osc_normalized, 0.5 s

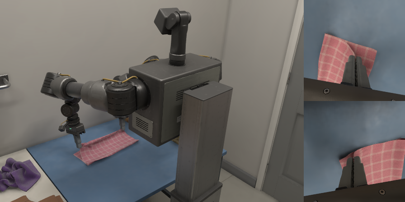R 569 -136 842, -20 6 -98, -98 -10 19, 2. L 530 188 869, -24 -3 -97, 97 9 -24, 2. Base. Camera -690 844 1755, 65 -63 -41, -68 -73 4

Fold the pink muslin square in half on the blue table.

[-0.002, -0.001, 0.053, -0.014, -0.042, -0.071, 0.95, 0.189, -0.010, 0.108, -0.028, -0.169, -0.093, 1.00, 0.000, 0.000, 0.000]
